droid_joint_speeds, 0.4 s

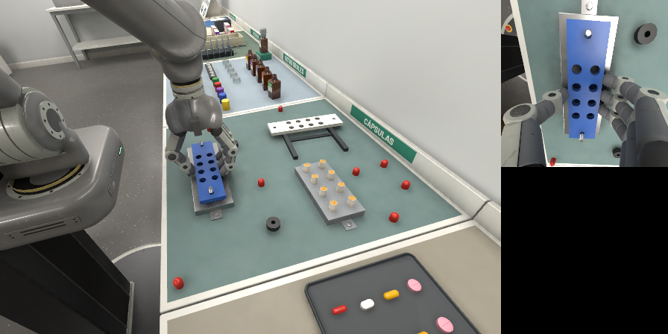R joints 92 24 99 143 -48 54 19, 363 -6 40, 0 0 -100, 100 -2 0, 51, tips 0 -38 175, 30 36 178, 0 36 178, -30 36 178. Torso joints 664. Base. Camera 361 -472 407, 18 74 -65, 96 -28 -6

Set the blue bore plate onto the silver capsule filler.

[0.03, 0.01, 0.04, -0.01, 0.00, 0.03, -0.01, 0.63, 0.000, -0.036, 0.007, 0.000, 0.025, 0.003, 0.000, 0.024, 0.003, 0.000, 0.024, 0.003, 0.000, 0.000, 0.000, 0.000]
